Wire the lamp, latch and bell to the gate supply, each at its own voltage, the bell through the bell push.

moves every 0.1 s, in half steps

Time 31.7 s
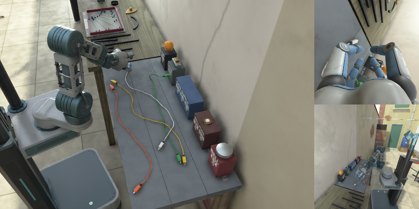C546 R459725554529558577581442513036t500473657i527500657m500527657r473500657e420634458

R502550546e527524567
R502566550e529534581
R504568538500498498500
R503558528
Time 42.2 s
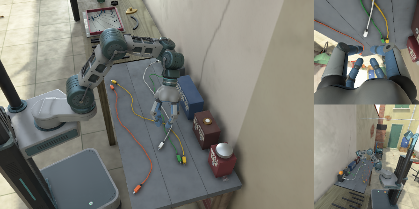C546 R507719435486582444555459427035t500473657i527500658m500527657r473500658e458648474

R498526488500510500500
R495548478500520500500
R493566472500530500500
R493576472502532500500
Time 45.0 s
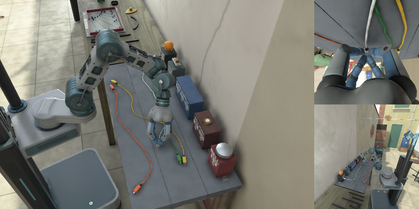C546 R501739426489582444558459429009t500481655i518500656m500509652r492500652e454645467

R494516502500468500500
R496518502500480500500t500514492i476500486m500485490r515500490
R498518500500490500500t500510496i483500491m500492495r508500495
R500518498
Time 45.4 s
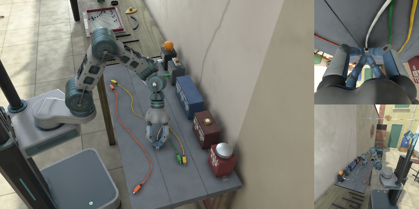C546 R500743426500582442571459442010t500481656i519500656m500510652r491500652e451643467

R500518500t500507496i487500493m500494496r506500496
R500512500t500503499i495500498m500497499r503500499
Rt500499500i501500500m500501500r499500500
Rt500497500i503500500m500502500r498500500
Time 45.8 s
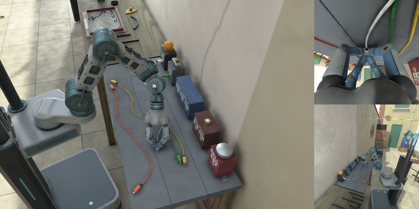C546 R500745426500582442570459442012t500480656i519500656m500512653r490500653e452643467

Rt500495500i505500500m500504500r496500500
Rt500488501i511500501m500513502r486500502
Rt500485502i514500502m500515503r484500503
Rt500484503i515500503m500513503r486500503
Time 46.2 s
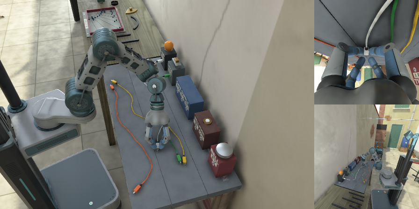C546 R500745426500582442570459442027t500476654i523500654m500522655r478500655e452643466

Rt500484504i516500504m500508502r491500502
Rt500484505i515500504
Rt500492503i506500502m500499500r500500501
Rt500500501i495500499m500490497r510500497
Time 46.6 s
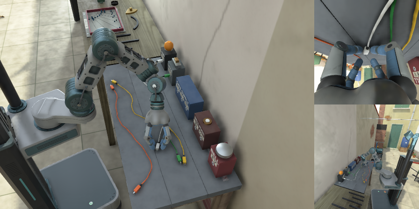C546 R500744426501582442570459442038t500472654i527500655m500529657r470500657e452643466

Rt500507498i485500495m500481492r519500492
Rt500510497i480500492m500479490r522500489
Rt500505499i488500496m500490495r510500495
Rt500498502i499500500m500502502r498500502
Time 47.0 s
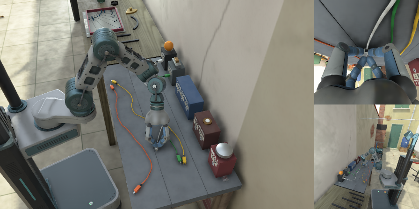C546 R500745427500582442571459442014t500478653i518500653m500511649r489500649e452643467

Rt500492504i509500504m500514507r487500507
Rt500491504i510500504m500515507r486500507
Rm500511505
R500504500
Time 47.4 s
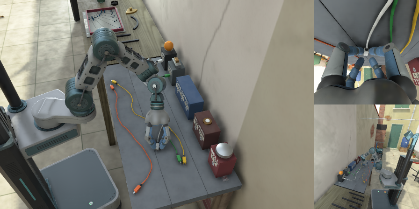C546 R500745426500582442571459442028t500477654i522500655m500524656r477500656e452643467

R500502500
R498498500t500493503i508500502m500504500r495500500
R498492500
R498484500
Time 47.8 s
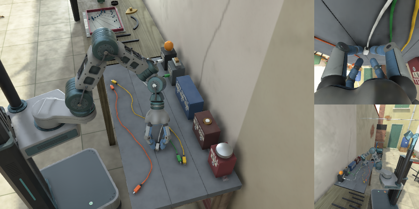C546 R500744426500582442571459442036t500473656i526500656m500528657r472500657e451643466

R500476500
R500472500i502500501m500502501r499500501
R500476500
R500486500m500501500
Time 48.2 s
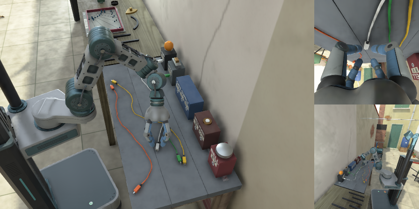C546 R500739426500582442571459442042t500470657i531500657m500531658r469500657e449641466

Rt500499500
hold
hold
R498486510500502498500t500502499i496500499m500496499r505500498
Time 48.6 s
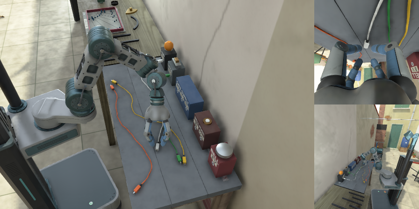C546 R500738427500582442571459442043t500469657i531500657m500531657r469500658e448641466

R495472518500506494500t500511496i482500493m500483493r519500492
R495474518497514486500t500503499i494500498m500494498r507500498
R496484512495522478500t500512496i482500492m500482492r518500492
R498492508493526476500t500499501i500500501m500501501r499500501
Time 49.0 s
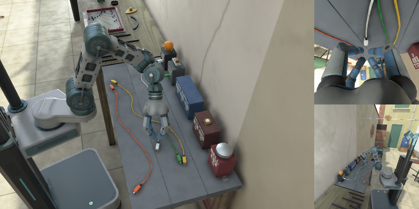C546 R499733430503580440558450436018t500479654i516500652m500516652r485500652e445639468

R496492508493526474500t500507498i489500496m500490496r510500496
R496494508493526474500t500493504i512500506m500512506r486500506
R498492508493526474500t500494503i512500505r487500505
R498492508493526474500r487500505
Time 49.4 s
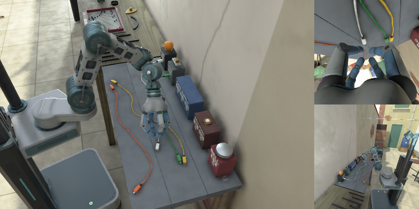C546 R499732431506576436534438429031t500474657i524500656m500524656r476500656e444639472

R498494508493526474500e500502512
R496494508493526474500e502504512
R498494506493526474500
R498492508493526474500
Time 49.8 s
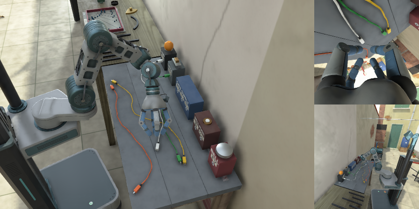C546 R498730433507572431508430429035t500473657i527500657m500527657r473500657e444640475

R498492508493526474500
R498494508493526474500
R498494508493526474500
R498492508493526474500
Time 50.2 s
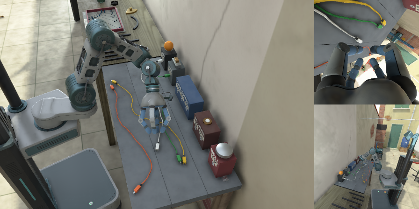C546 R498728434506567426481428433035t500473657i527500657m500527657r473500657e446641479

R498492508493526474500
R498494508493526474500
R498494508493526474500
R498494508493524474500
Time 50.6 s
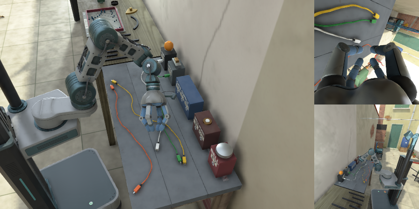C546 R498727436504562422455431443035t500473657i527500657m500527657r473500657e448643484

R498492508493526474500
R498492508493526474500
R498492510495524474500
R496488512495520480500
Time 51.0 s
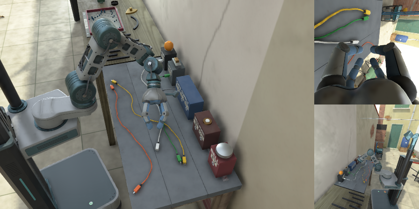C546 R497725438501559419434440456035t500473657i527500657m500527657r473500657e450645487

R497486514495514486500
R498492510
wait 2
R500500500
hold
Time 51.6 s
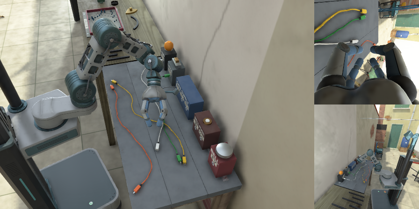C546 R497723439500557418429442460035t500473657i527500657m500527657r473500657e451645489

R502506492500502500500
R507518480500506500500
R515536465500514500500
R518556455500520500500
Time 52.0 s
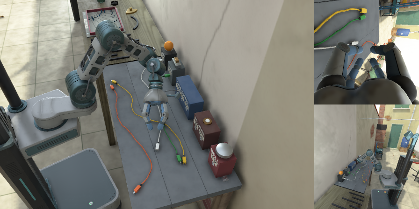C546 R498726437497557418428442462035t500473657i527500657m500527657r473500657e455648488

R516566455500520500500
R509566464502514500500
R503552478
R500534490500502498500
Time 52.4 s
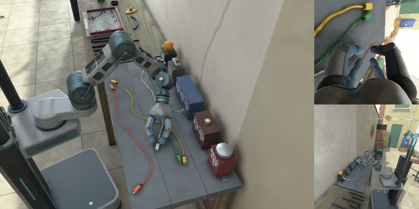C546 R500740428487557419424442471035t500473657i527500657m500527657r473500657e466657485

R500522496t500511500i489500500m500490500r511500500
R500518498t500506497i490500496m500490496r510500496
R500514500t500503500i496500500m500496500r503500500
Ri496500501m500496501
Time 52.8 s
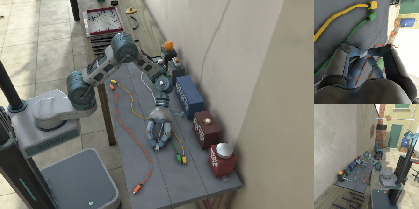C546 R500744427487557419423442472021t500479656i519500656m500519656r480500656e467659485

Rt500497502i499500502m500499502r497500502
Rt500499500i498500500m500498500r500500501
Rt500511495i484500491m500484491r517500492
Rt500521488i470500479m500470479r531500480
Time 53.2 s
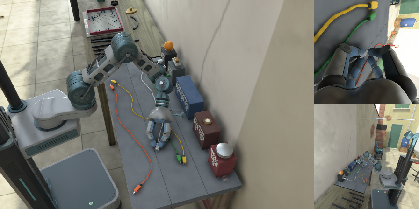C546 R500744427487557419423442472020t500479657i517500657m500517657r479500657e467659485

Rt500526484i466500473m500466473r538500472
R500500500t500520488i478500483m500478483r531500479
Rt500514493i486500491m500486491r523500487
R500498500t500509496i493500496m500493496r516500492
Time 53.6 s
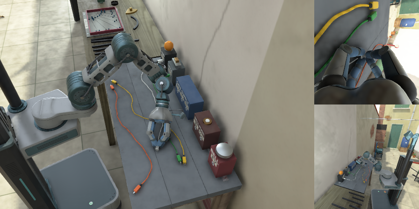C546 R500745427487557419424442471008t500481655i509500652m500509652r482500656e467659485

R500484500
R498468502500498500500
R496450506500490500500
R494440512500480500500
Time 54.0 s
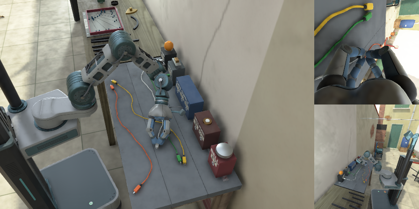C546 R500739428489557419424442469010t500481656i510500653m500510653r481500656e464655485

R493442520500470500500
R491452526500464500500
R491464534500460502500
R494472538500460502500
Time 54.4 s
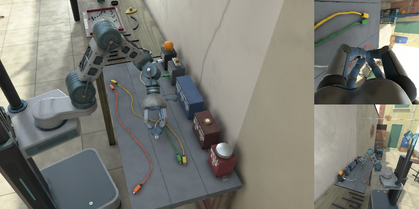C546 R499728433510558419435442451010t500481656i510500653m500510653r481500656e449644486

R496480542500462500500
R498486544500462500500
R498488544500462500500e445476488
R498492546500460500500t500511494i489500493m500489493r519500489
